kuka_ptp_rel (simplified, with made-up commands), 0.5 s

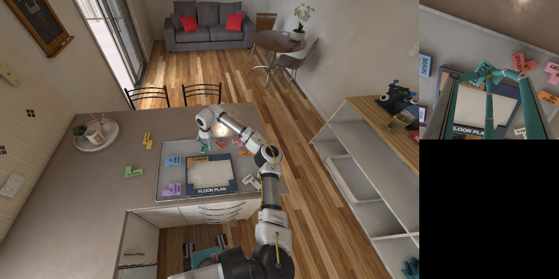R joints 94 27 -85 63 -96 93 -36, 687 -123 81, 9 -3 -100, -31 -95 0, 8, tips 0 -8 199, 10 7 199, -8 5 199. Torso joints 343. Base. Camera 88 -22 960, 59 -12 -80, -20 -98 0

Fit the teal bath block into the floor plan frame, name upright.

PTP_REL {A1 -0.48, A2 9.08, A3 0.51, A4 12.80, A5 0.56, A6 3.60, A7 35.08}
GRIP(6.2)
SET_thumb({thumb_x 0.0, thumb_y 1.5, thumb_z -1.0})
SET_index({index_x -3.0, index_y -1.5, index_z -1.5})
SET_middle({middle_x 3.0, middle_y -1.5, middle_z -1.5})
